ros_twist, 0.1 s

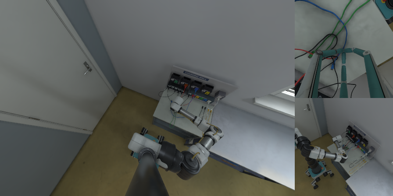R 504 -87 798, 7 2 -100, -24 97 0, 3, tips 0 -8 199, 7 4 199, -7 4 199. Base. Camera 36 18 1943, 38 18 -91, 41 -91 0

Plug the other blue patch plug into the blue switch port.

twist: {linear: {x: -0.008, y: -0.008, z: -0.020}, angular: {x: 0.00, y: 0.01, z: 0.18}}
gripper: {position: 0.003}
thumb: {thumb_x: 0.000, thumb_y: 0.000, thumb_z: 0.000}
index: {index_x: 0.000, index_y: 0.000, index_z: 0.000}
middle: {middle_x: 0.000, middle_y: 0.000, middle_z: 0.000}
cmd_vel: {linear: {x: 0.000, y: 0.000}, angular: {z: 0.00}}
